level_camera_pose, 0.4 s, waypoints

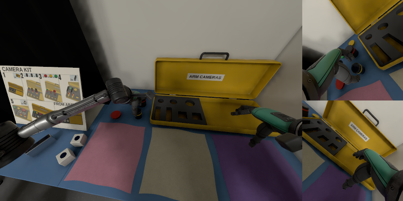R 331 340 204, -2 98 21, -2 -21 98, 96, tips 15 -12 123, 21 106 124, 4 106 125, -13 107 122, -28 104 102. L -84 383 348, 0 100 0, -13 0 -99, 59, tips 15 -10 124, 24 -84 126, 6 -84 125, -10 -40 66, -21 -39 60. Base. Head 8 30. Camera 1209, -2 68 73, 100 3 0
R583585301498598521498479598096t500500500i500500500m500500500r500500500l500500500 L479596337500600500487500401059t500500500i500500500m500500500r500500500l500500500 B500500500 E500500

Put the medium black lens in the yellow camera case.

L479600336
